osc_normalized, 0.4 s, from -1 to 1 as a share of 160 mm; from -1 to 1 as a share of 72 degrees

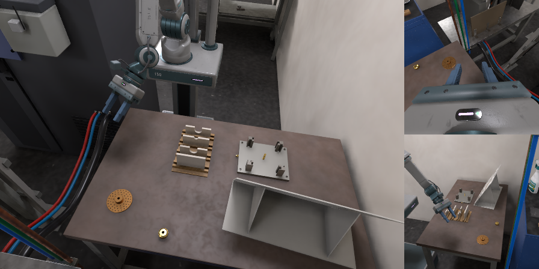R 602 -85 1041, 70 -39 -60, -49 -87 0, 48. Base. Camera 1125 284 1624, -65 -7 -76, -17 98 5

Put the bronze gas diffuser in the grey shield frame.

[0.425, 0.128, -0.382, 0.003, 0.021, 0.084, 0.13, 0.000, 0.000, 0.000]
